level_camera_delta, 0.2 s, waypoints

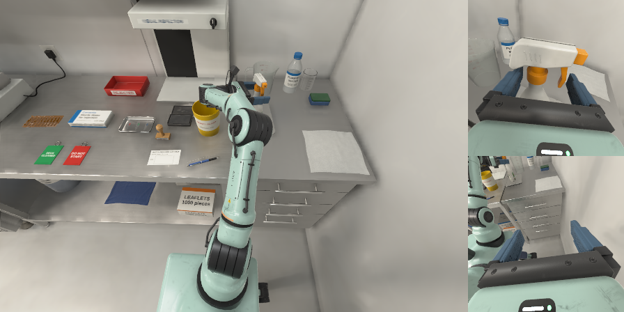R 330 415 -190, 9 42 90, 100 -4 -8, 94. L 111 473 673, 92 20 33, 34 2 -94, 88. Camera 649, 0 80 60, 100 0 0

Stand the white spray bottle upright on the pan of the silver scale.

R500500500 L450489482
